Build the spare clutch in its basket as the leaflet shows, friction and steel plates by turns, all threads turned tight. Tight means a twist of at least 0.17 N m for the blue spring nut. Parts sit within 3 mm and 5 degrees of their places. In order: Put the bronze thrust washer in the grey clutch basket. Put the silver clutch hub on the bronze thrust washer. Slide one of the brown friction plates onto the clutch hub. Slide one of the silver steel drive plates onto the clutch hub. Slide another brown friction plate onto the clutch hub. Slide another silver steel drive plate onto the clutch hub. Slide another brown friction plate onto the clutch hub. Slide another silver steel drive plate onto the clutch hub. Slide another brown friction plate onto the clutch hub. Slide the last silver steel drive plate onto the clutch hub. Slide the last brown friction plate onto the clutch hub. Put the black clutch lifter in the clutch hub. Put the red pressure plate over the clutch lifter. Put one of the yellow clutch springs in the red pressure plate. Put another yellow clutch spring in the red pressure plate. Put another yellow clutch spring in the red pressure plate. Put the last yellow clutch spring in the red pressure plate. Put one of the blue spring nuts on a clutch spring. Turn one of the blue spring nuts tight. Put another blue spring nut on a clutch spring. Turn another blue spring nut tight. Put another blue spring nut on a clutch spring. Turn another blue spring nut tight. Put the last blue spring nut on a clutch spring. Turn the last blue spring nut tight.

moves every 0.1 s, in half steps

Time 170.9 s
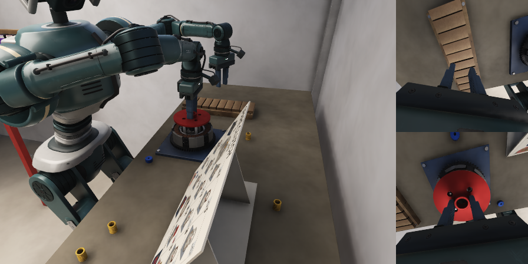C532 R494606448498600499470499404033e472533380 L525604513500600500428500431032e466551559

R500508500
R500510500
R500510500
R500510500
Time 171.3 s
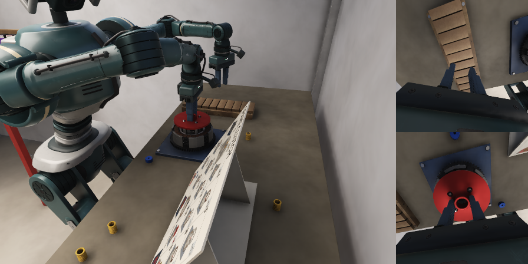C532 R495608448498600499470499404033e472535380 L525604513500600500428500431032e466551559

R500510500
R500510500
R500508500
R500508500
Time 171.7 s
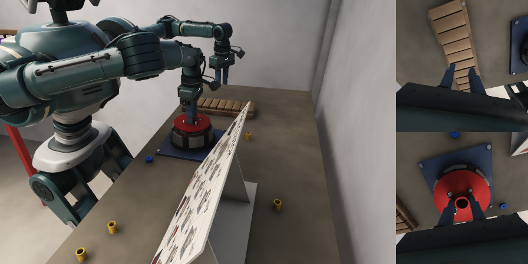C532 R494610448498600499470499404033e472536380 L525604513500600500428500431032e466551559

R500510500
R500510500
R500510500
R500510500
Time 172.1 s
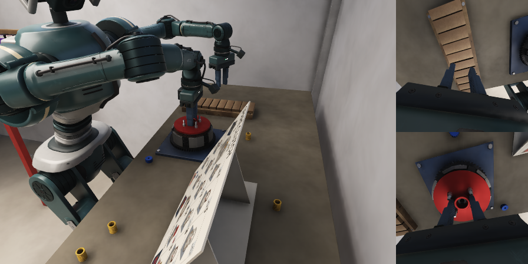C532 R494613448498600499470499404033e473537380 L525604513500600500428500431032e466551559

R500510500
R500508500
R500508500
R500510500
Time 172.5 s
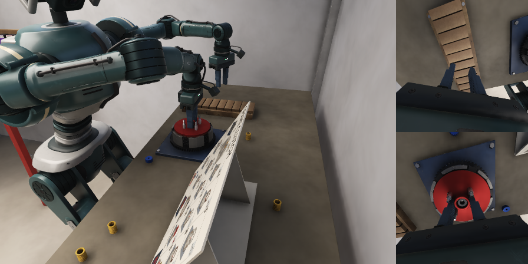C532 R494615448498600499470499404033e473539380 L525604513500600500428500431032e466551559

R500510500
R500498500
hold
hold
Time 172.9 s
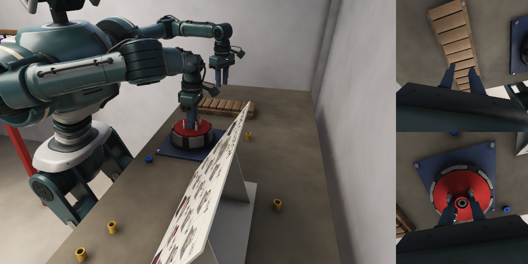C532 R494615448498600499470499404033e473539380 L525604513500600500428500431032e466551559

hold
hold
hold
R500500500500500500512 L500500500500500500510
hold
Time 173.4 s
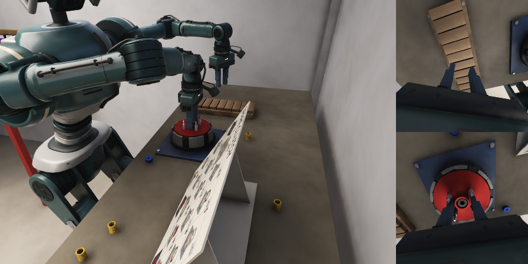C532 R495615448498600499470499404042e473539380 L525604513500600500428500431037e466551559

hold
hold
hold
R500492500 L502502491
R499482499 L507506480
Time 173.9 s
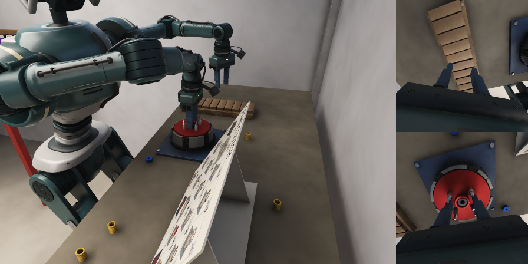C532 R494614448498600499470499404045e473539380 L526604512501600500428500431042e466551559

R500466494500498500500 L515512459
R499452489 L523518441
R495454469500496500500 L528524423
R488464447500492500500 L530528415
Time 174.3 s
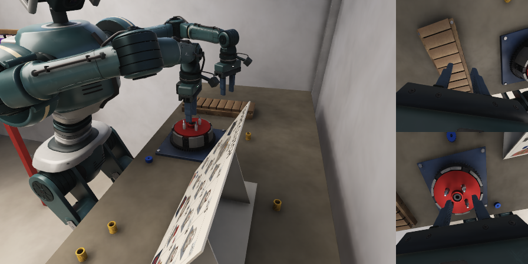C532 R494605443498600499473499404045e472534376 L531608498500600500428500431042e476552553

R484478422500490500500e484474424 L533528409
R480492405500488500500e478480411 L533528409
R480500396500486500500e471490403 L534528410500502500500
R480500396500484500500e466496403 L534528410
